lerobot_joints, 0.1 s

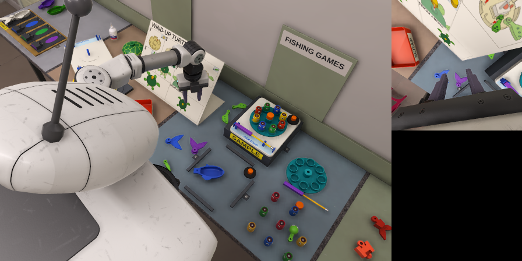R joints -83 110 102 95 71 77 -69, 667 323 170, -1 1 -100, 88 -48 -1, 44. Torso joints 673. Base. Camera 131 -256 1036, 41 42 -81, 73 -68 1
{"j1.pos": -83.5, "j2.pos": 109.7, "j3.pos": 102.3, "j4.pos": 95.4, "j5.pos": 71.2, "j6.pos": 77.0, "j7.pos": -69.2, "grip.pos": 40, "t1.pos": 672.7, "forward.pos": 0.0, "left.pos": 0.0, "turn_left.pos": 0.0}

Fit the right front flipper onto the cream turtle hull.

{"j1.pos": -83.5, "j2.pos": 109.7, "j3.pos": 102.3, "j4.pos": 95.3, "j5.pos": 71.2, "j6.pos": 77.0, "j7.pos": -69.1, "grip.pos": 40, "t1.pos": 672.7, "forward.pos": 18.6, "left.pos": -25.8, "turn_left.pos": 0.0}
